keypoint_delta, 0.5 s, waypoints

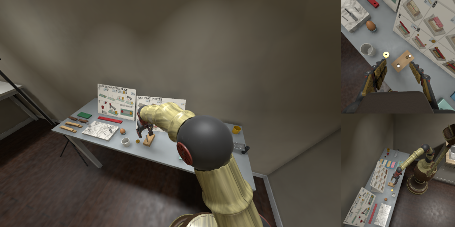R -182 659 523, -19 94 29, 84 0 55, 73. Camera 806, 0 67 74, 100 0 0

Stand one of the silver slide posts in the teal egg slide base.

R501566500536499525462499477
